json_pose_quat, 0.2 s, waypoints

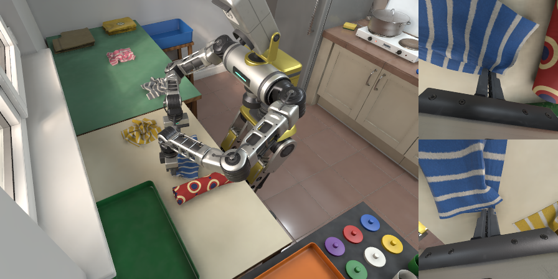R 349 -133 14, 0 0 -100, 97 -23 0, 2. L 448 50 14, 0 0 -100, 33 94 0, 4. Base. Camera 645 728 919, -33 -61 -72, -88 47 0
{"right": {"position": [0.349, -0.133, 0.014], "rotation": [0.002, 0.783, 0.621, 0.001], "gripper": 0.002}, "left": {"position": [0.448, 0.050, 0.014], "rotation": [0.001, -0.168, -0.986, -0.002], "gripper": 0.004}, "base": [0.000, 0.000, 0.000]}

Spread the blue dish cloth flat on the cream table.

{"right": {"position": [0.348, -0.133, 0.012], "rotation": [0.001, 0.783, 0.622, -0.001], "gripper": 0.006}, "left": {"position": [0.446, 0.048, 0.011], "rotation": [0.002, -0.168, -0.986, -0.002], "gripper": 0.002}}
